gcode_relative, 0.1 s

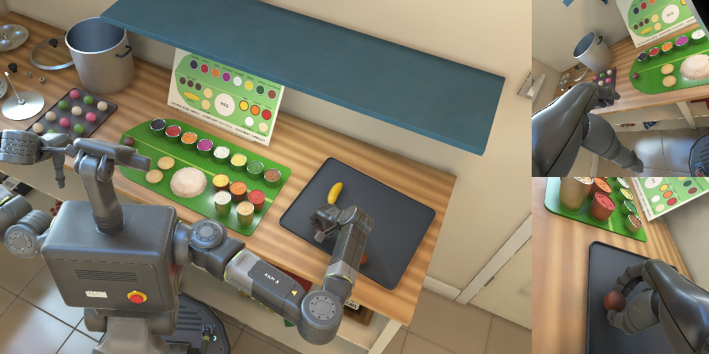R 240 -540 38, 1 1 -100, 86 52 1, 29, tips 15 25 124, 24 69 125, 6 69 125, -10 41 60, -21 40 54. L 222 156 325, 0 0 -100, -100 0 0, 96, tips 15 12 123, 21 -106 124, 4 -106 125, -13 -107 122, -28 -104 102. Base. Camera -517 -369 1307, 60 1 -80, 5 -100 3

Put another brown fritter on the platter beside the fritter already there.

T1 G91 G1 X-0.4 Y0.2 Z6.7 A0.0 B0.0 C0.0 S13.7
